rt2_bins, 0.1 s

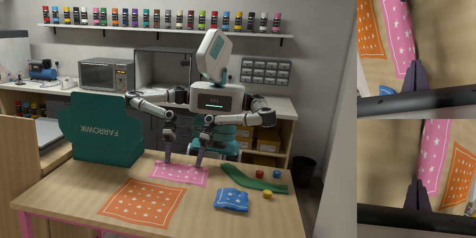R 463 -186 33, 57 13 -81, 82 1 57, 2. L 459 -20 34, 58 -12 -81, -81 0 -58, 2. Base. Camera 1812 224 747, -92 -24 -32, -27 96 4

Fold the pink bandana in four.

0 127 128 126 127 127 128 255 127 128 126 128 127 128 255 128 128 128
